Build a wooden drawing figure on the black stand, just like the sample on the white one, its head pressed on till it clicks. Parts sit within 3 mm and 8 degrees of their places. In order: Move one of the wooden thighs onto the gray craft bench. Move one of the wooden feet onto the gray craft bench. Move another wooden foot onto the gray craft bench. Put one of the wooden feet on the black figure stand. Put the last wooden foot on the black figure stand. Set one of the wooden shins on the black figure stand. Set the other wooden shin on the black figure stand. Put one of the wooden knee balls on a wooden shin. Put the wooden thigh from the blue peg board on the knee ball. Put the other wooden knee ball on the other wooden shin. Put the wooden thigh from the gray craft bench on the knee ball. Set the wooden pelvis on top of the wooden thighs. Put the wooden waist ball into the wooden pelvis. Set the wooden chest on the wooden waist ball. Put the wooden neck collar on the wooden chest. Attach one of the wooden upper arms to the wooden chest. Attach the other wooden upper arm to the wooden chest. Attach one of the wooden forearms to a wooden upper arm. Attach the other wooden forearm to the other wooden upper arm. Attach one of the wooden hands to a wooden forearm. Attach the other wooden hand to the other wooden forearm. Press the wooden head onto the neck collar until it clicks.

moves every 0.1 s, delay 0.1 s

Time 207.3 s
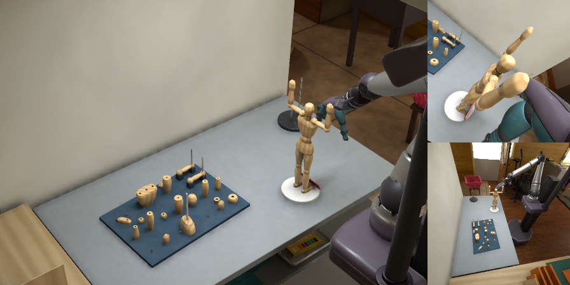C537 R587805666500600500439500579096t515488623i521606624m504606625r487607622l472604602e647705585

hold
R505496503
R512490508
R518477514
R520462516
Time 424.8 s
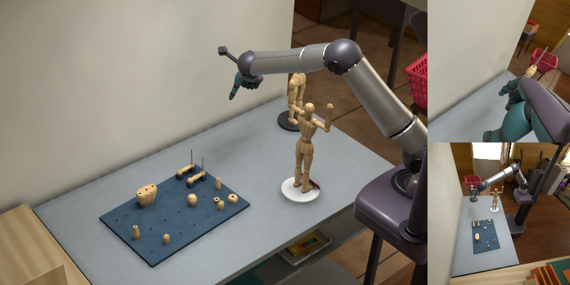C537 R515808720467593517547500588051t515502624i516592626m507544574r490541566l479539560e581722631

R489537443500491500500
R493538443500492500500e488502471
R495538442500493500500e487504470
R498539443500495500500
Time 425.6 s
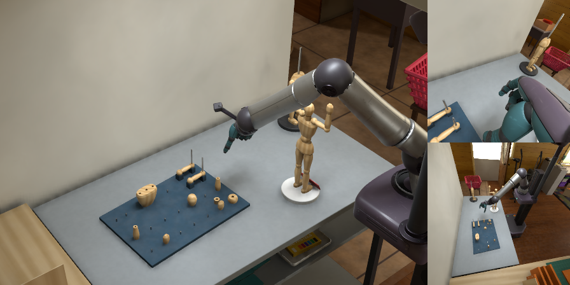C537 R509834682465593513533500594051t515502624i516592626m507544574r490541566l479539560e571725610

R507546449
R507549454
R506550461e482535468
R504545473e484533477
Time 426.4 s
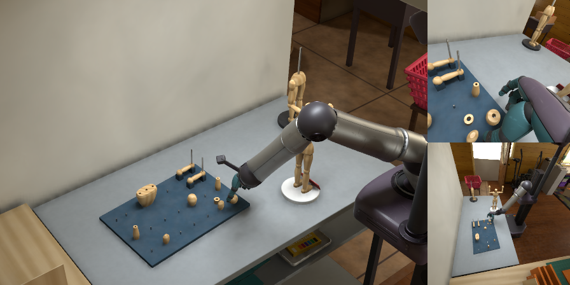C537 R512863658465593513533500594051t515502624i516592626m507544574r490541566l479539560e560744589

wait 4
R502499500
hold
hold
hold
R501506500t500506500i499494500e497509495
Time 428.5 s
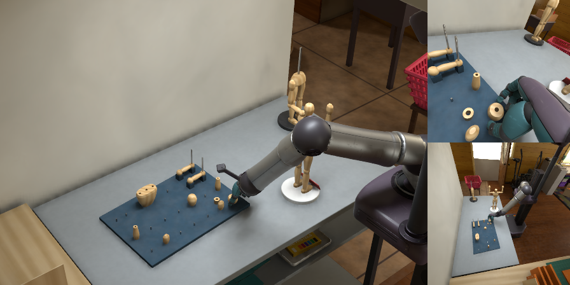C537 R512870658465593513533500594022t515520624i515571625m506543574r490540566l478539560e557752586

Rt500504500i500496500
hold
Rt500499500i500499500
Rt500504499i500496499m500500499
Rt501509498i501491498m500500497r500500497l501500497
Rt502514497i502487497
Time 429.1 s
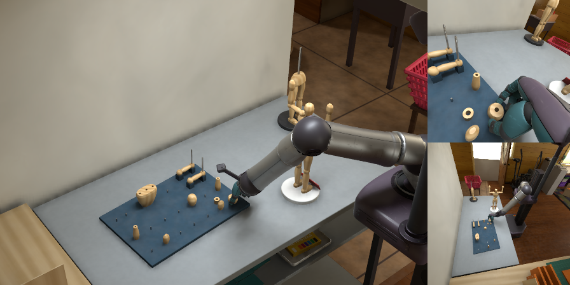C537 R512870658465593513533500594017t515524624i515568625m506543574r490540566l479539560e557752586

Rm500500497r500500497
Rt501514497i502487496m500500497r500500497l501500497
Rm500500497
Rm500500497r500500497l500500498
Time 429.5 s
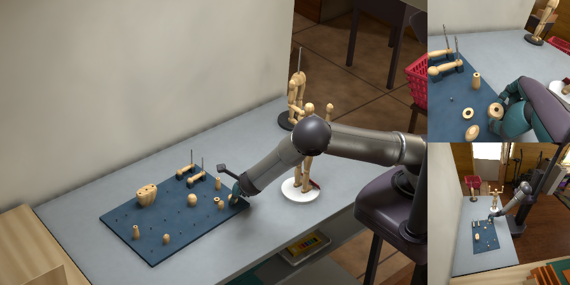C537 R512870658465593513533500594016t515525624i516567625m506543570r491540561l479539555e557752586

Ri501487497m500500497r500500497l500500498
R501494500
R501484500m500500497r499501498l500501498
R496472501
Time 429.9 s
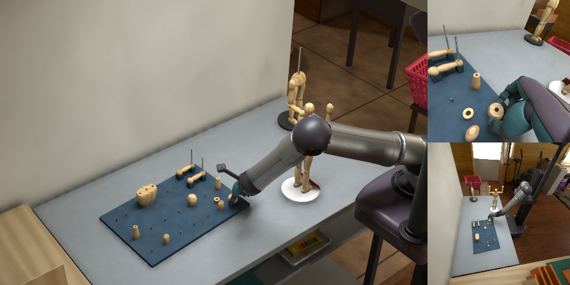C537 R512870658465593513533500594016t515525624i515567625m506544566r491540558l479539553e557752586

R488465505
R478458511500499501500m500501498r500501499l500501499
R471452518
R470446525500498500500
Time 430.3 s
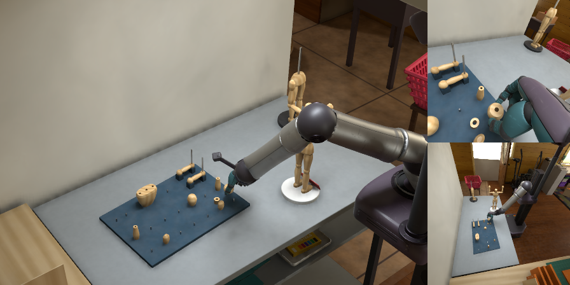C537 R507858660464593512533500594016t515525624i515567625m506544563r490541557l478541552e560744589

R475442531r500501499l500501499
R483441538500498500500
R492442543
R501445547
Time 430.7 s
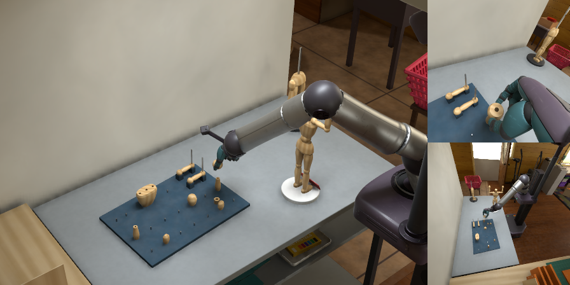C537 R499840671464593512531500595016t515525624i515567625m506545563r490542556l478542551e565734600

R509448549500498500500
R516451551
R522454552
R527458553500499501500
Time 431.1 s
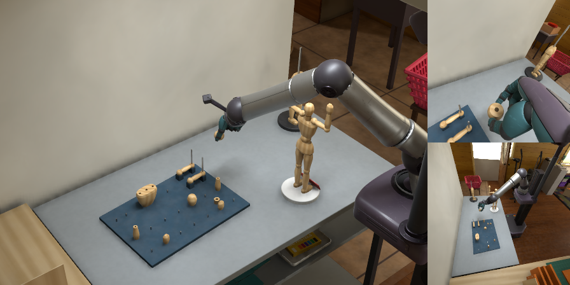C537 R502823687464593511530500596016t515525624i515567625m506545563r490542556l478542551e572725611

R531460554500498501500
R535463554
R538465553
R540468553501499500500e530485530
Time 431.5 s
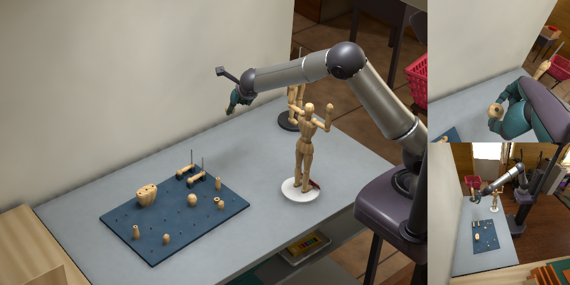C537 R511810705464593510528501596016t515525624i515567625m506545563r490542556l478542551e581718621

R541469552501498500500
R543471553
R545473552500498500500
R546474552
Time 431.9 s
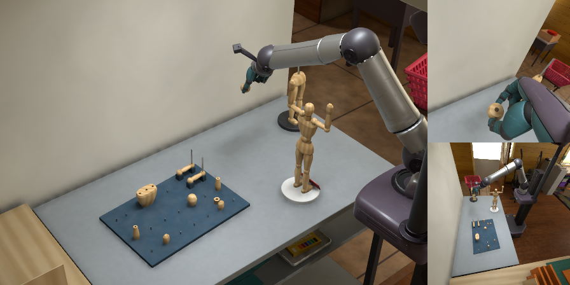C537 R525800723464593510526500597016t515525624i515567625m506545563r490542556l478542551e591713630

R547476551
R548477551500499500500
R549479551
R550481551500498500500
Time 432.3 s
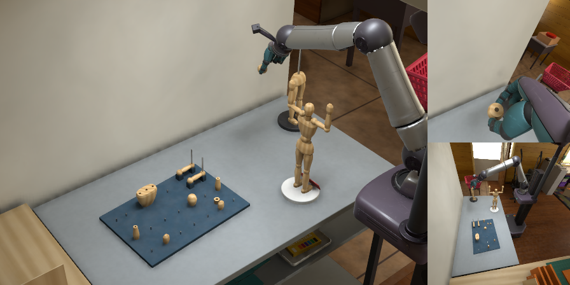C537 R540793740464593509525500597016t515525624i515567625m506545563r490542556l478542551e601711639

R551483550
R552485550501498501500
R552487550
R552490548
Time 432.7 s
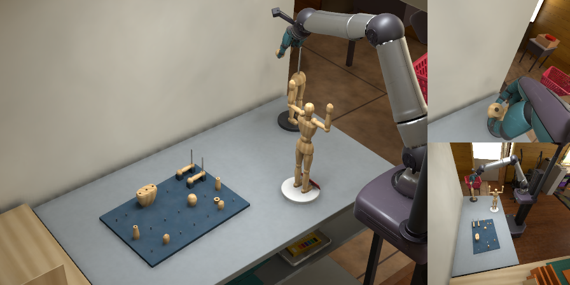C537 R557787756463593509523500597016t515525624i515567625m506545563r490542556l478542551e611713649

R550495546500499500500
R543501538
R530508526
R517510514e511510514
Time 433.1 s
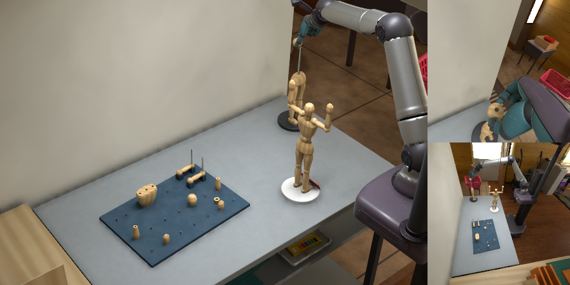C537 R572786771463593508522500598016t515525624i515567625m506545563r490542556l478542551e620717658

R507507505
hold
hold
R501499499
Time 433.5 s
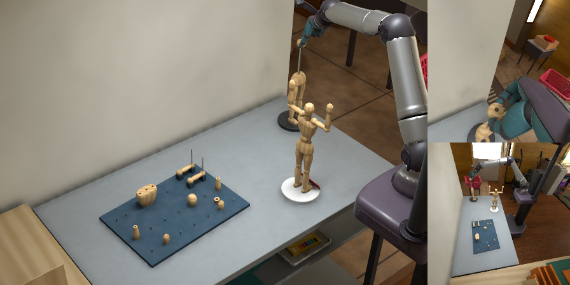C537 R575789774463593508522500598016t515525624i515567625m506545563r490542556l478542551e623719662

Rt500513497r500501500
hold
R500500499501500500500
R500501498
R500502498
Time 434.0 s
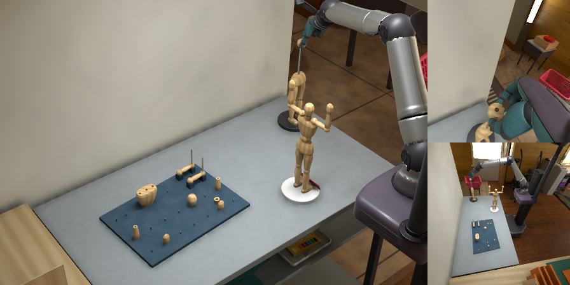C537 R575789774463593509522500598016t514525624i515567625m506545563r490543556l478542551e623719662

R500504498
R500505499
R500506499
R501506499
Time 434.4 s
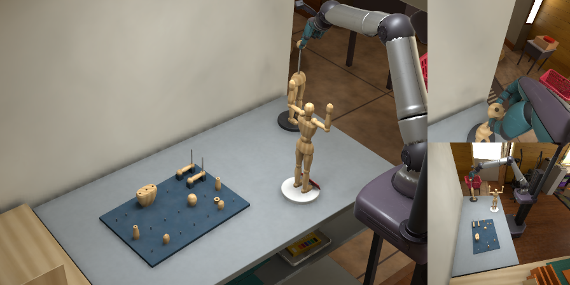C537 R575790773463593509522499598016t514525624i515567625m506545563r490543556l478542551e623719662

R501505499
R501503499
hold
hold
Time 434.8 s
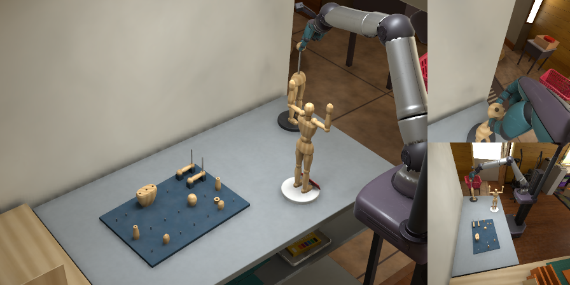C537 R575792773463593509522499598016t514525624i515567625m506545563r490543556l478542551e623720662

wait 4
R500499499
hold
hold
R501509498
R501520499
R501534499
R500542499
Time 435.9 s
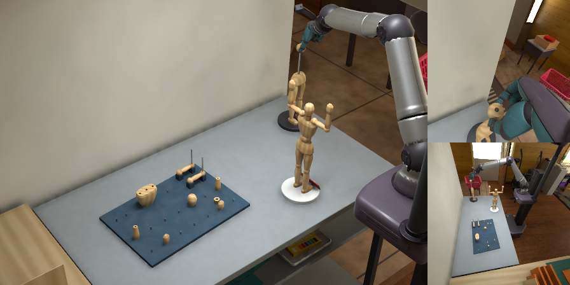C537 R575794773463593509522499598016t514525624i515567625m506545563r490543556l478542551e622720663

R500548499
R500547499
R500542498
R501532499
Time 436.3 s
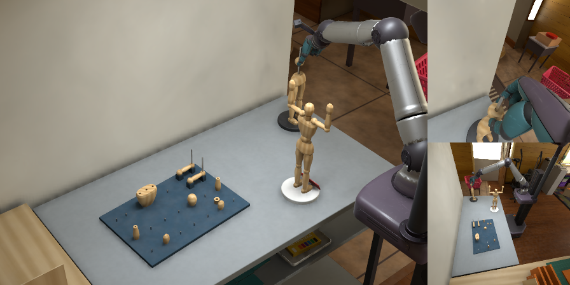C537 R575809773463593509522499598016t514525624i515567625m506545563r490543556l478542551e620725666

R501519499
hold
R501502499
hold
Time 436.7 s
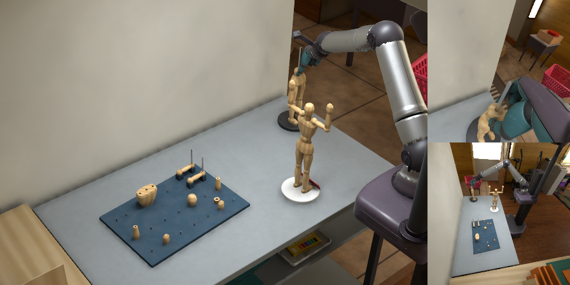C537 R575818773463593509522499598016t514525624i515567625m506545563r490543556l478542551e618728669

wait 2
Rt501507499i501493499
R500498499t499500500i500499500
Rt500498500i500502500
R502497499t500496500i500504500
R509492498t500492500i500509500m500499503r500499502l500499501
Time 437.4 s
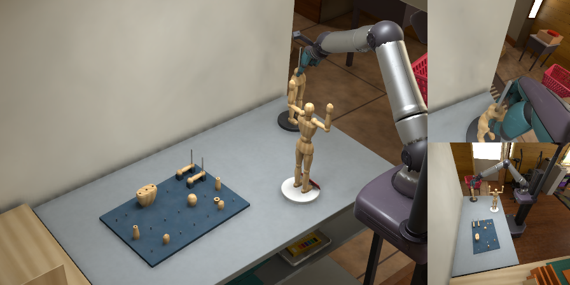C537 R575818773463593509522499598019t514523624i515569626m506545563r490543556l478542551e618728668

R517486495500499500500t501494500m500499506r500500504l501498505
R523475488500498500500m500500506r500499503l500499504
R523466479500496500500m500500506r500498506l501498504
R510462467500493500500m500500505l500499504
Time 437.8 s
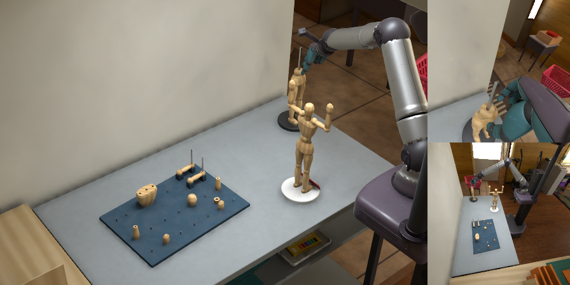C537 R580813771463593508521499598029t515517624i515577626m506544569r490542560l478540555e622725667

R492463456500490500500m500500504r499501503l501499504
R473470449500488499500r500500502l500500502
R461477447500487499500r500500502l500500502
R454484448500486499500m500500501
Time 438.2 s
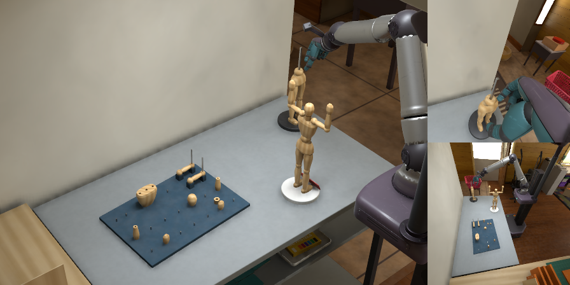C537 R577802757463593505510499599030t515516624i515578626m506544573r490541564l479539559e628714657

R451488450499486499500r500499501
R449491452499486500500
R447493452499487500500e491493487
R446496453500487500500
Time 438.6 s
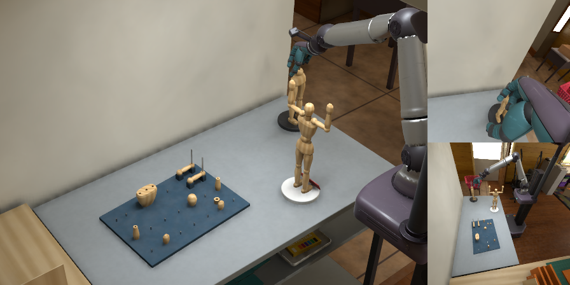C537 R560798741463593499494499600030t515516624i515578626m506544574r490540566l478539560e626709649

R445498453500487500500
R445499455500487499500
R444501455500487499500
R443502456500487500500
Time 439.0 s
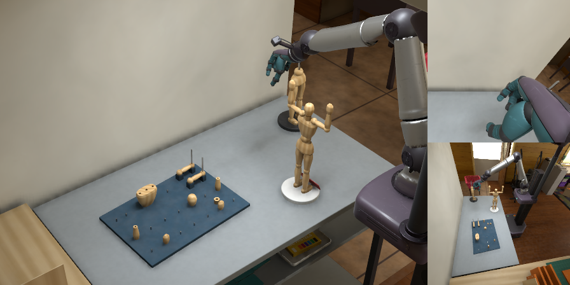C537 R542797726465593493479499598030t515516624i515578626m506544574r490540566l478539560e621707645

R443504456500487500500
R444505457500487500500
R444506457500486500500
R443508458500486500500
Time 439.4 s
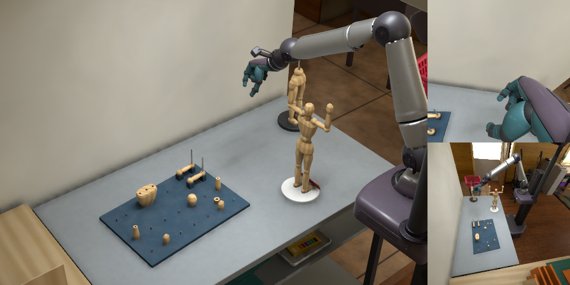C537 R523799711467594488465499594030t515516624i515578626m506544574r490540566l478539560e613708643

R443509458500487500500e473515505
R443511458500487500500e471517505
R444512459500487500500
R444514460500487500500
